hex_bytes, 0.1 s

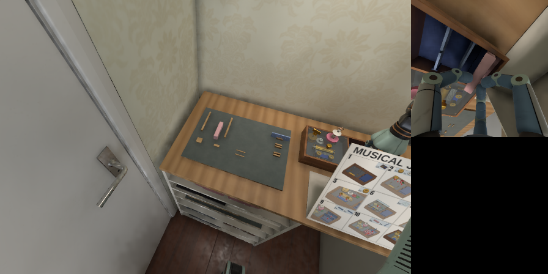R 588 620 323, -12 98 -15, -32 -18 -93, 12, tips 0 -22 134, 9 7 130, -6 7 130. Base. Camera 699, 0 82 58, 100 0 0

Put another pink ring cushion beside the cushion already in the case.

800800800800800800FFF800800800800800800800800800800800800
